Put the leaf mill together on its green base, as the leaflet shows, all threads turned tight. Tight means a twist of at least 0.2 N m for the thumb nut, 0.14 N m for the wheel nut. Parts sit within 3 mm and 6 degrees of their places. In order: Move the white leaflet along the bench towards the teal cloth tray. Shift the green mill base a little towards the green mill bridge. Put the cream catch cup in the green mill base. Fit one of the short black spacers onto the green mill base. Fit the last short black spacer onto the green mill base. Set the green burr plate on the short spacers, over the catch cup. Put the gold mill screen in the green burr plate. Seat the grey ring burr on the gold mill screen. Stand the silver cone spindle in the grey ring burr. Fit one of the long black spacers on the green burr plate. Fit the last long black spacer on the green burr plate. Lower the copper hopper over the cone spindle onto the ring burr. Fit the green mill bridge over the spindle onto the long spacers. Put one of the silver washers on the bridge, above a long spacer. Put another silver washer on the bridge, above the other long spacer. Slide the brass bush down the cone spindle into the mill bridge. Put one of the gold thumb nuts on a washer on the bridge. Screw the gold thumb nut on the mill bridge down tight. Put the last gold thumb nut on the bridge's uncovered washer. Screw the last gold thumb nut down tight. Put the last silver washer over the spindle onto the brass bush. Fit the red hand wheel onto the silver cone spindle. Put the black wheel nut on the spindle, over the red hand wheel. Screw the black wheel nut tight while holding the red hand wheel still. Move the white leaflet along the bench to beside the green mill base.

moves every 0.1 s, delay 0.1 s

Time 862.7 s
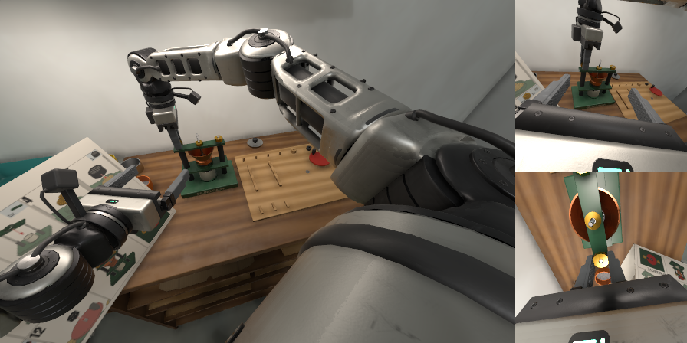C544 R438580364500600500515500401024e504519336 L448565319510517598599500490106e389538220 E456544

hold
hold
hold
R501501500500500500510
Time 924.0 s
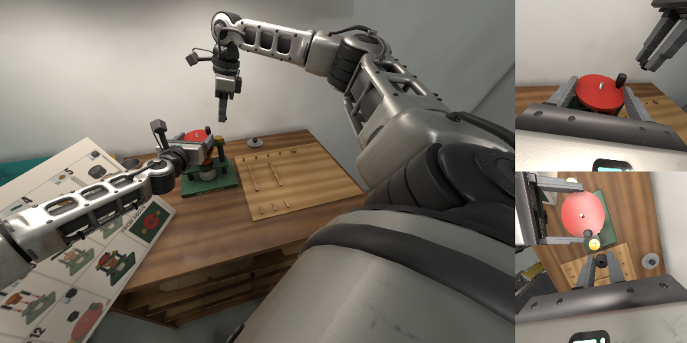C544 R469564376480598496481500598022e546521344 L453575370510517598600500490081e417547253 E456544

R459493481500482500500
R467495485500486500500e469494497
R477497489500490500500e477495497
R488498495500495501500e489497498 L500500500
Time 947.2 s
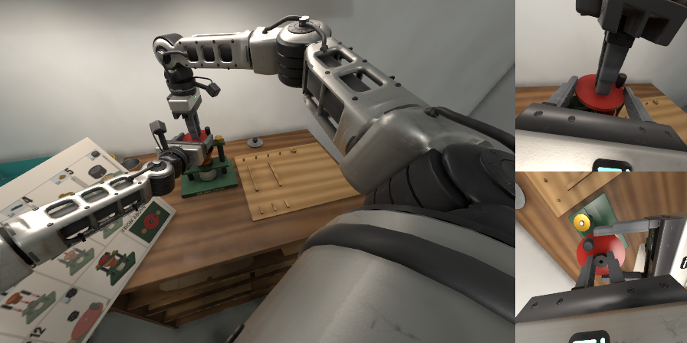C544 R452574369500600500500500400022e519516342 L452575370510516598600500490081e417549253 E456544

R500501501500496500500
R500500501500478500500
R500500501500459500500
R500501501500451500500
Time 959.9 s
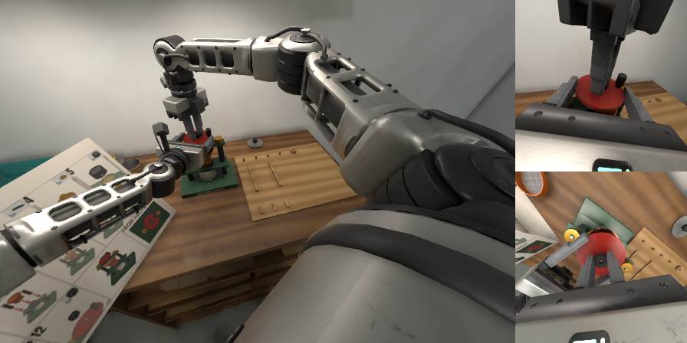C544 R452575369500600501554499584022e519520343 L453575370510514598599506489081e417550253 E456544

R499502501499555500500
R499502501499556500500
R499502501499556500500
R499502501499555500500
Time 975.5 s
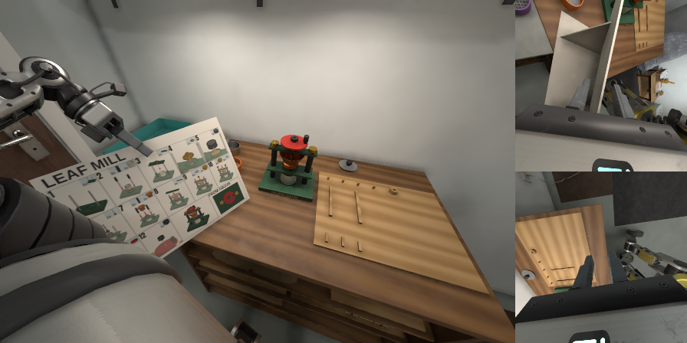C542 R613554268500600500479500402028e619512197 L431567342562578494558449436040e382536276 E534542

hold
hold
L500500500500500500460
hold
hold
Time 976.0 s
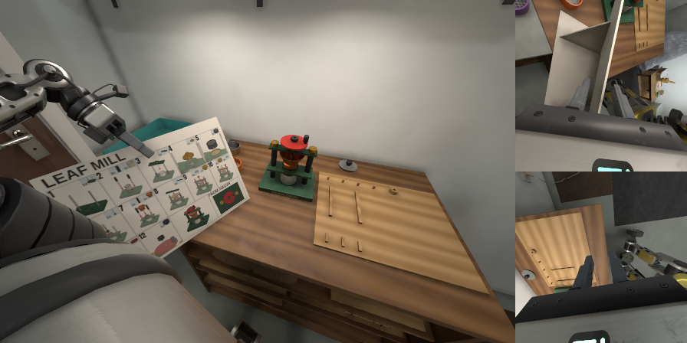C542 R613554268500600500479500402028e619512197 L431568342562578494558449436028e382536276 E534542

hold
hold
hold
L500497500
L500492500
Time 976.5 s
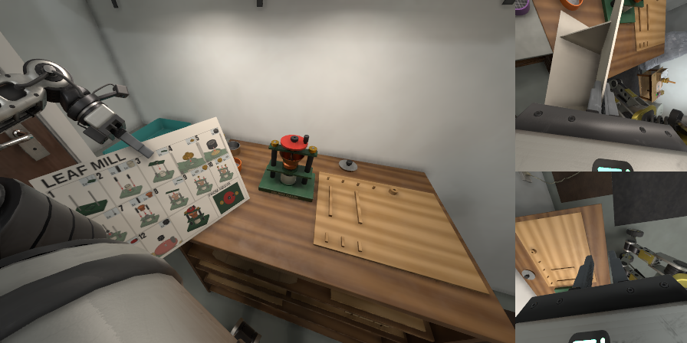C542 R613554268500600500479500402028e619512197 L431568342562579494558450436003e382536276 E534542

L500485499
L500478498
L501475499
L503476499500501499500
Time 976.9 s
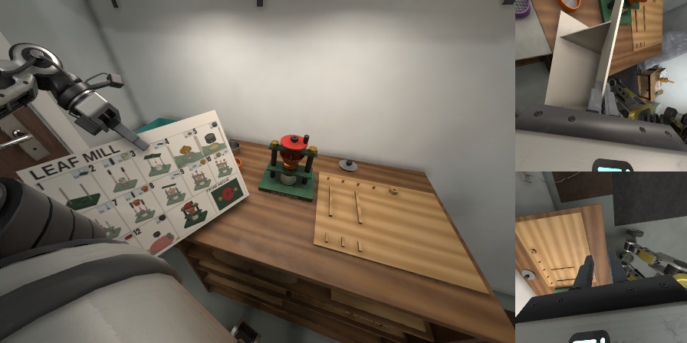C542 R613553268500600500479500402028e619512197 L431560342561579494558450436003e382535276 E534542

L508481498500505499500
L515487498500509499500e503500514
L522492498500512500500e505502519
L526495497500514500500
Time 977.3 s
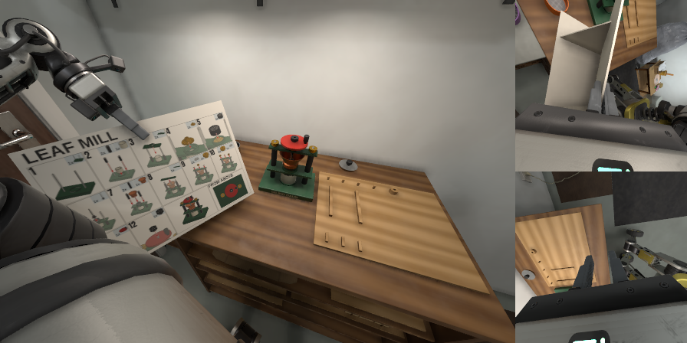C542 R613553268500600500479500402028e619512197 L436553341561579488552450431003e383534281 E534542

L528498497500515499500
L529499497500515499500
L529499498500515499500
L530500499499516499500
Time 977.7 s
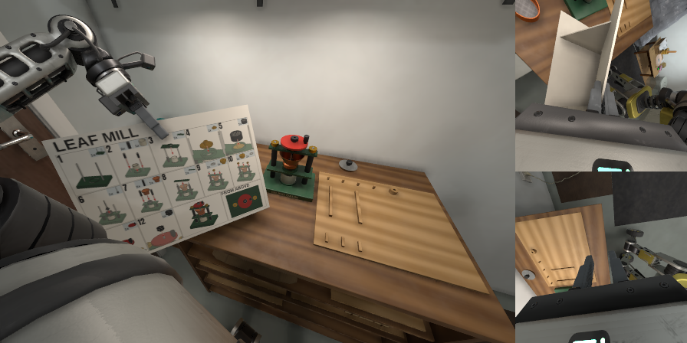C542 R613553268500600500479500402028e619512197 L448552340557579475534450420003e386533291 E534542

L530501500499516500500
L530501501500515500500
L531502502500515499500
L532503503500516499500
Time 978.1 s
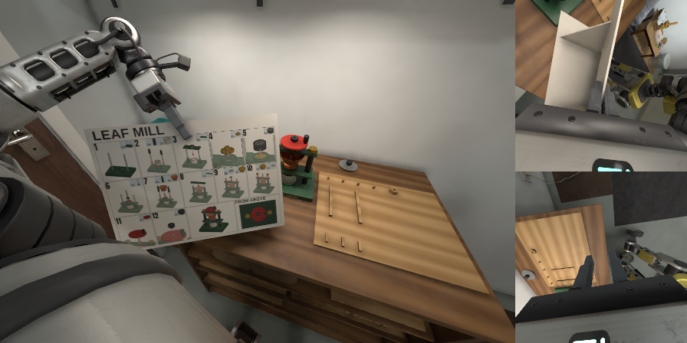C542 R613553268500600500479500402028e619512197 L462553340549578462514450415003e392530304 E534542

L532503503500516500500
L532503504500515500500
L532504505499515500500
L531505505499514500500
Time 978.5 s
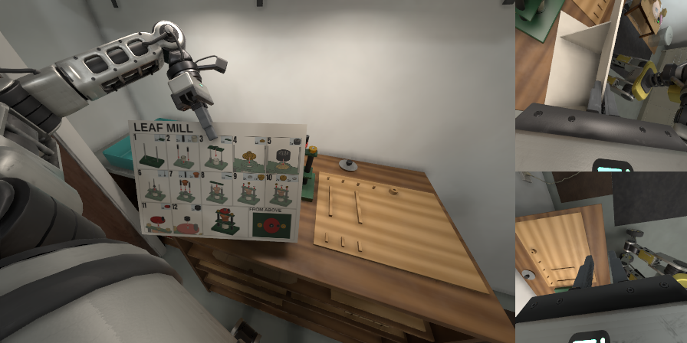C542 R613553268500600500479500402028e619512197 L476555342538578451492450414003e404528317 E534542

L528506505500513500500
L524507505500511500500
L518510505500508500500
L511512506500504500500
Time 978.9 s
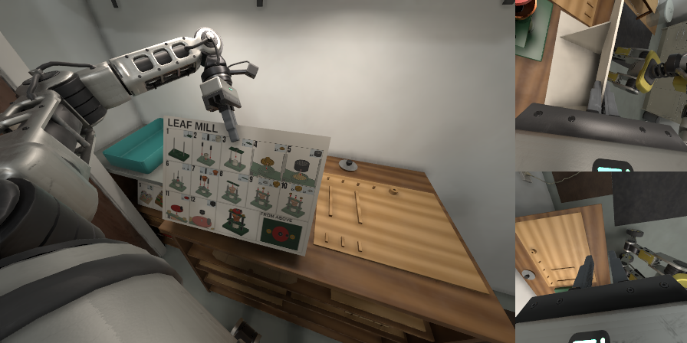C542 R613553268500600500479500402028e619512197 L488558344528579445476450417003e417528327 E534542

L506512505499502500500e507499503
L503509504
L501505503
L500502501500500500500
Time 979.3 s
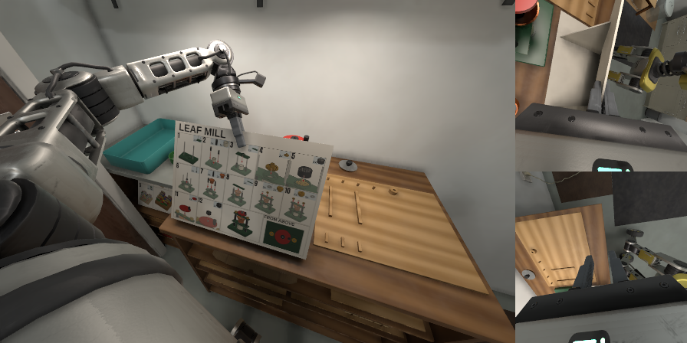C542 R613554268500600500479500402028e619512197 L490564346526578444473450418003e422528330 E534542

hold
hold
hold
L500502501
L500504501
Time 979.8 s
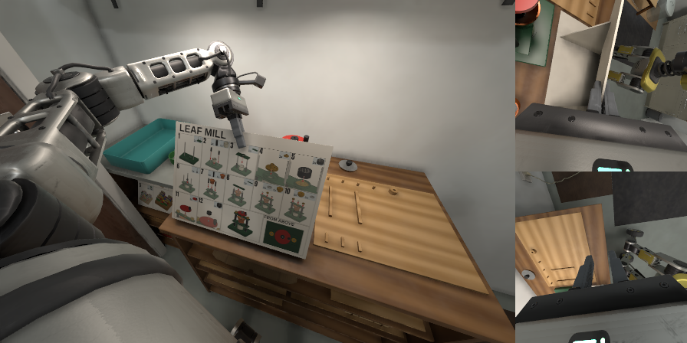C542 R613554268500600500479500402028e619512197 L490564346526578444473450418003e422529330 E534542

L501507502
L501508502
L500507501
L500504500
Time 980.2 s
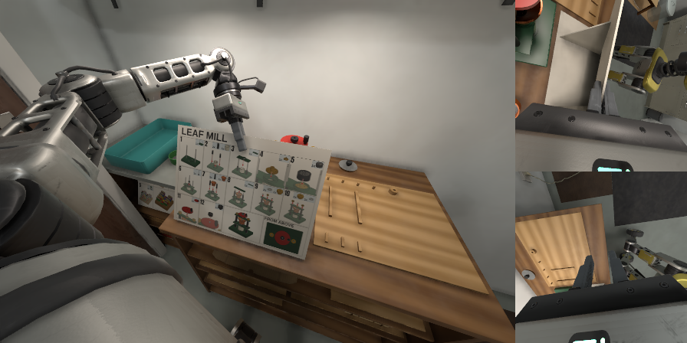C542 R613554268500600500479500402028e619512197 L491568347526578444473450418003e422530330 E534542

L500501500
L500500500499500500500
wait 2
L500501499500500500537
hold
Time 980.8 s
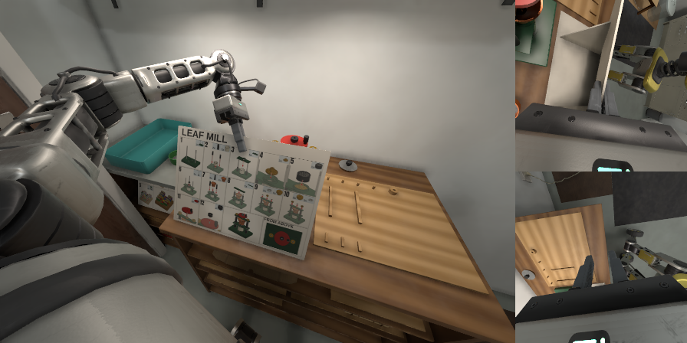C542 R613554268500600500479500402028e619512197 L491568347526578444474450418003e422530330 E534542

hold
hold
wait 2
L500499501
L499495504
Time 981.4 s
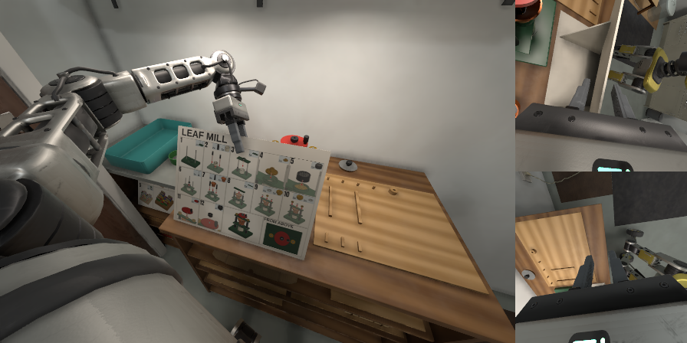C542 R613554268500600500479500402028e619512197 L491568347526578444474450418040e422530330 E534542

L497490507
L495483512
R500500500500500500540 L492478516
R500500500500500500540 L491476516
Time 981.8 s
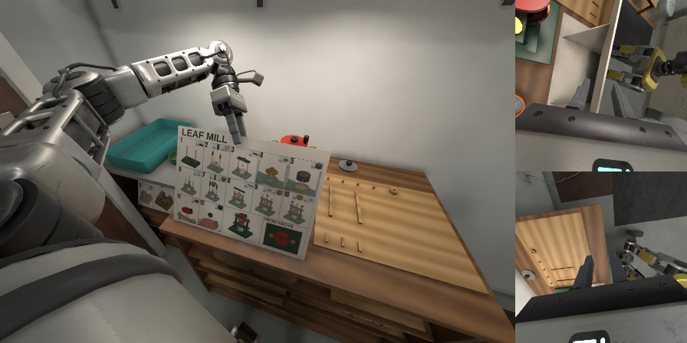C542 R613554268500600500479500402028e619512197 L489562351526578444474450418040e424529331 E534542

R500500500500500500533 L491475513501500500500
L488477504503499500500
L485480493505498500530
L482482483506498499500
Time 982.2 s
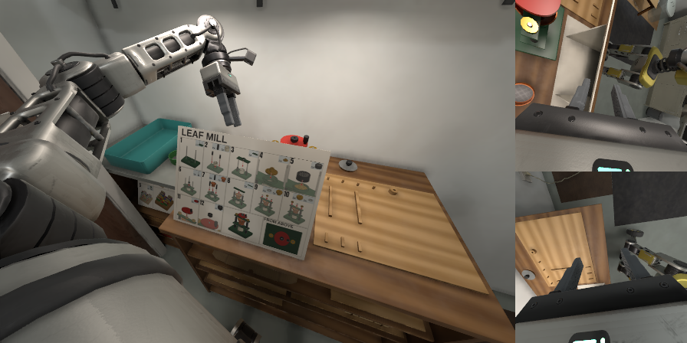C542 R613554268500600500479500402070e619512197 L484552355527580446474452416042e425525331 E534542

L481483476507497499500
L480483473508497500500
L481483474507497500500
L485487479505498499500
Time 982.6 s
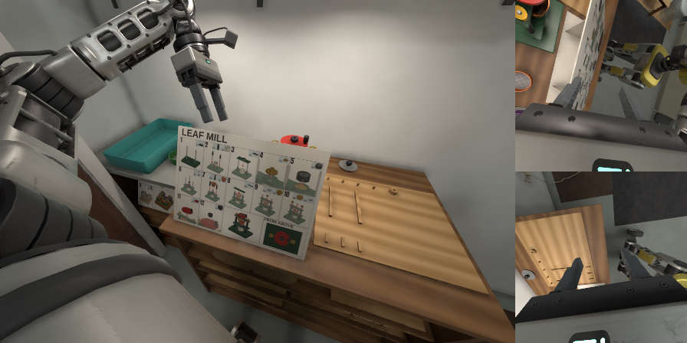C542 R613554268500600500479500402070e619512197 L475544344530585457478463410070e412525323 E534542

L490491486504499499500
L495495493502499500500
hold
hold
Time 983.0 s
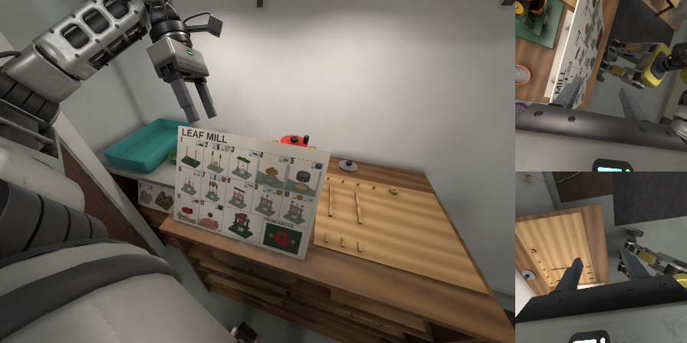C542 R613554268500600500479500402070e619512197 L472541339531587463480468408070e405525318 E534542

hold
hold
hold
hold
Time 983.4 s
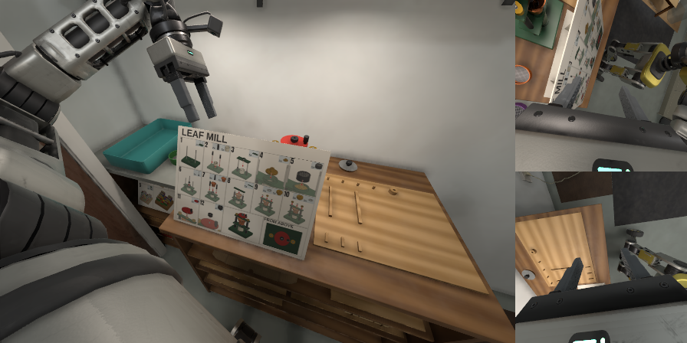C542 R613554268500600500479500402070e619512197 L472541339531587462480467408070e405525318 E534542

hold
hold
hold
hold
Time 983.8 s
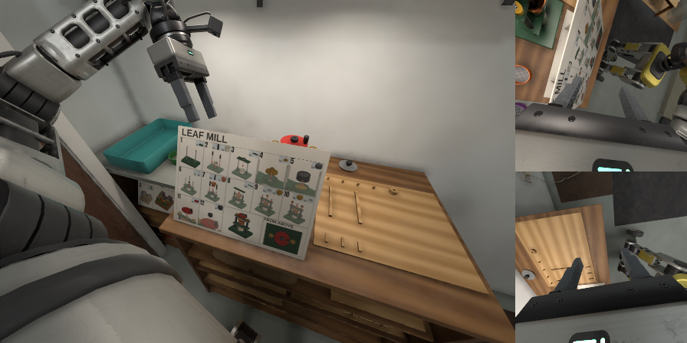C542 R613554268500600500479500402070e619512197 L472541339531587462480467408070e405525318 E534542

done
